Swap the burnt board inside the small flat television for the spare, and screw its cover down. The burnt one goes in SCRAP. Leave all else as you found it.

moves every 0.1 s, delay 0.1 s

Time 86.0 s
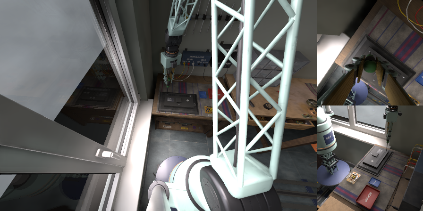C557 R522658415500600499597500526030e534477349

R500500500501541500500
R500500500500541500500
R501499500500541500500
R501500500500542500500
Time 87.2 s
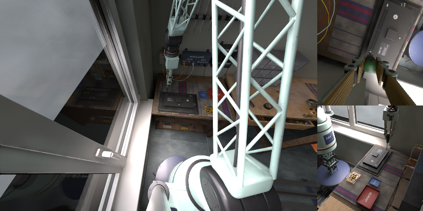C557 R522658415500600500496500400030e535477349

R500499499500541500500
R500500499500541500500
R500500499500541500500
R500501500500541500500
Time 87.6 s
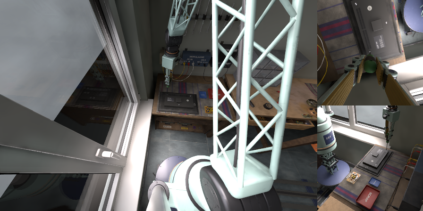C557 R522658414500600500445500417030e535476349

R500501500500542500500
R499503500500531500500
R500505500500511500500
R500504500500490500500
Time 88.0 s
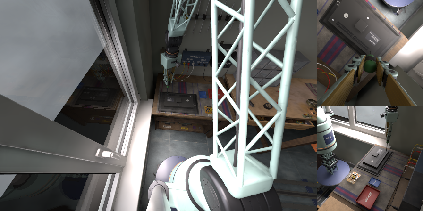C557 R522659414500600500412500453030e534477349

R501502500500472500500
R500502500500462500500
R500502500500458499500
R500502500500458499500
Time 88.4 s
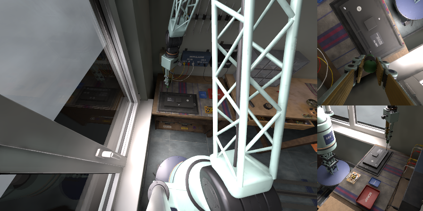C557 R522659415500600500444500417030e534477349

R501502501500458500500
R501502501500458500500
R501502501500458500500
R500502500500458499500
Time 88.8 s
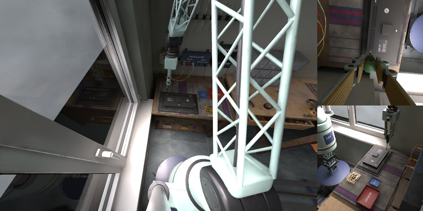C557 R523659415499600500503500400030e535477350

R500502501500458499500
R500502500501458500500
R500502500501458500500
R500502501500458500500
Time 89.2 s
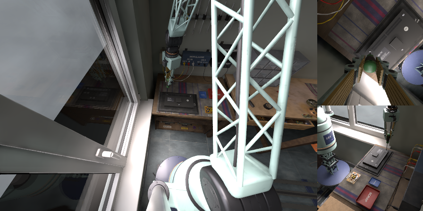C557 R522659415500600500560500420030e535477350

R499502501500458499500
R499502501500458500500
R499502500501458500500
R500502501500458500500
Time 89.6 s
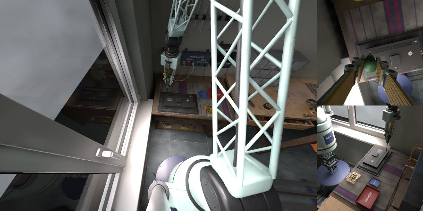C557 R522659415500600500595500470030e534478350

R499502500500458500500
R499502500501458500500
R499502500500458500500
R500502500500458500500
